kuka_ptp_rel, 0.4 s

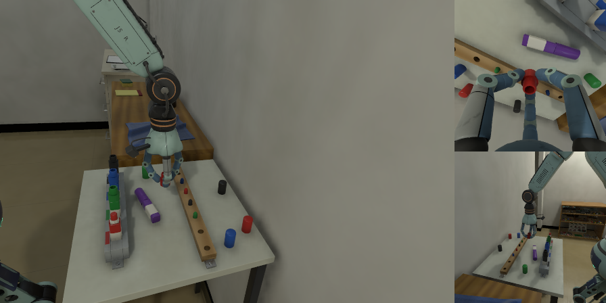R joints 2 28 108 1 36 -94, 466 -20 117, 2 0 -100, -1 100 0, 21, tips 0 -18 146, 15 9 146, -17 10 146. Torso joints 289. Base. Camera 375 -611 519, 36 81 -46, 93 -35 11

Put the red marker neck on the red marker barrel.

PTP_REL {A1 9.16, A2 -10.02, A3 13.55, A4 1.80, A5 -3.14, A6 -42.30}
GRIP(5.7)
